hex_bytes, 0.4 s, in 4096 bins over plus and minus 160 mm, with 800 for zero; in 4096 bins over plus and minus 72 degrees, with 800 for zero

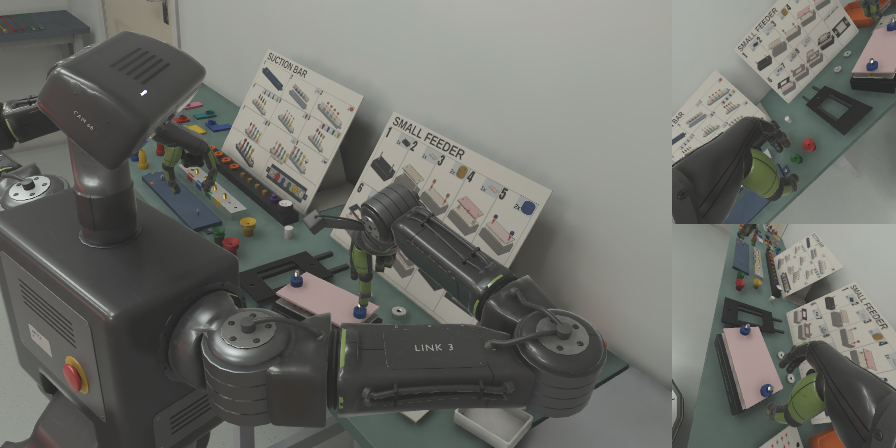R 72 627 888, -1 100 1, -6 -1 100, 55, tips 16 12 124, 24 82 125, 6 82 125, -10 40 66, -22 39 59. L -250 596 1154, 0 100 1, -92 0 -40, 41, tips 15 -19 124, 24 -74 125, 7 -75 125, -10 -40 66, -21 -39 60. Base. Camera 1563, 2 50 87, 100 -5 0

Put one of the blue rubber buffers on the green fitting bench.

7FA80195D8017FF7F191F7F785B7FF7FF79F8018007A08018007FF80E800800800800800800800800800928800800800800800800800800800800800800800800800800800800
